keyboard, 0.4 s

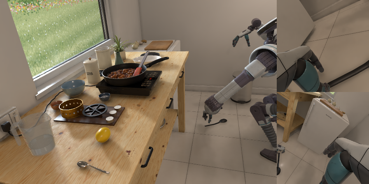R 1035 647 2295, 0 100 0, -94 0 33, 119, tips 21 -14 152, 30 130 154, 6 130 155. L 624 1376 2022, 0 100 -1, 37 -1 -93, 23, tips 21 -28 153, 22 -88 155, 9 -54 93. Base. Camera 1461, -4 43 90, 100 10 0

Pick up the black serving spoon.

L> a5 f31 s7 i1 e1
